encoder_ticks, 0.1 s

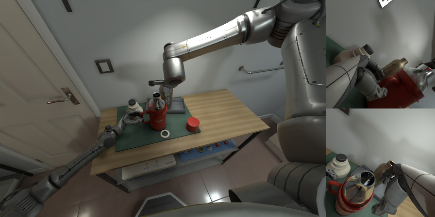R joints 108 55 -103 111 -112 64 -86, 598 -124 1101, 0 0 -100, 99 -12 0, 73, tips 11 7 134, 25 96 135, 7 96 135, -11 96 131. L joints 21 39 -46 107 78 -1 53, 601 37 964, 1 -100 0, -100 -1 0, 30, tips 15 -28 134, 25 -73 135, 7 -74 135, -11 -74 131. Torso joints 799. Base. Head -11 46. Camera 135 -15 1499, 68 -14 -72, -19 -98 0
3278,2676,873,3313,771,2775,1069,73,11,7,134,25,96,135,7,96,135,-11,96,131,2283,2497,1525,3268,2939,2035,2655,30,15,-28,134,25,-73,135,7,-74,135,-11,-74,131,799,0,0,2048,1920,2568

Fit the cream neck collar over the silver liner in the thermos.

3248,2685,840,3337,721,2800,1172,74,12,6,134,25,97,135,7,96,135,-11,97,131,2281,2496,1527,3269,2938,2034,2656,30,14,-27,134,25,-74,135,7,-73,135,-11,-75,131,799,0,0,2048,1921,2567
